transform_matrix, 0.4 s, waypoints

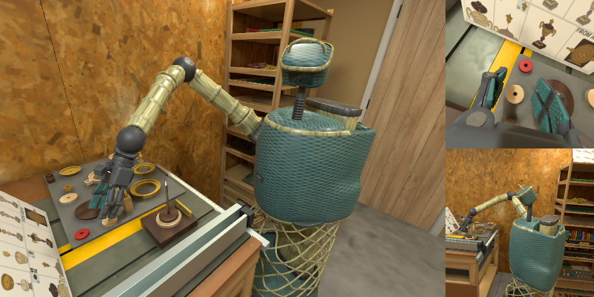R 815 76 955, 46 28 -84, 52 -85 0, 58. Base. Camera 658 668 1401, -34 -84 -41, -93 36 4
matrix: 0.717 0.520 0.464 0.815 0.436 -0.854 0.283 0.076 0.544 -0.001 -0.839 0.955; gripper: 0.058
base: 0.000 0.000 0.000

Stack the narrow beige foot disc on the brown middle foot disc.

matrix: 0.719 0.518 0.464 0.814 0.434 -0.856 0.281 0.075 0.543 0.000 -0.840 0.920
